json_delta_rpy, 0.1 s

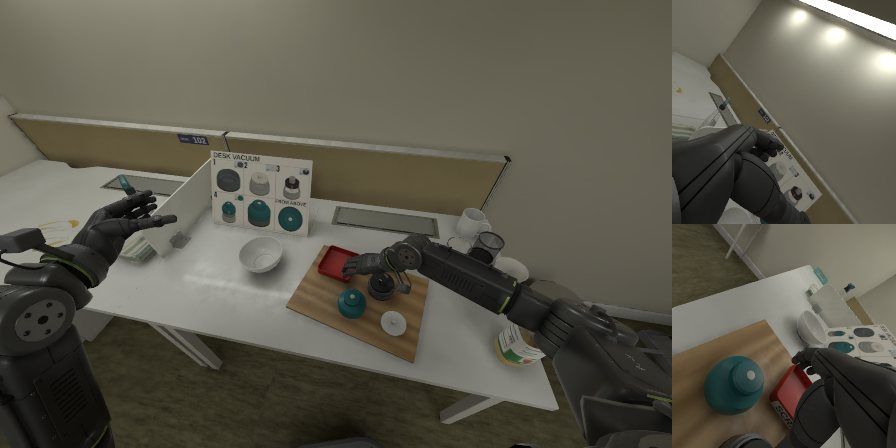R 512 -141 113, 12 -6 -99, 36 93 -1, 81, tips 12 -27 94, 18 105 94, 4 106 95, -11 106 92, -25 102 74. L 476 254 459, 67 -73 -11, -74 -68 4, 81, tips 13 10 103, 18 -89 104, 3 -89 105, -11 -90 102, -24 -88 86. Base. Camera 135 -9 719, 72 -8 -69, -11 -99 0

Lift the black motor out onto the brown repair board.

{"right": {"position": {"x": 5.9, "y": -13.0, "z": -0.4}, "rotation": {"roll": -0.6, "pitch": -2.1, "yaw": -1.5}}}
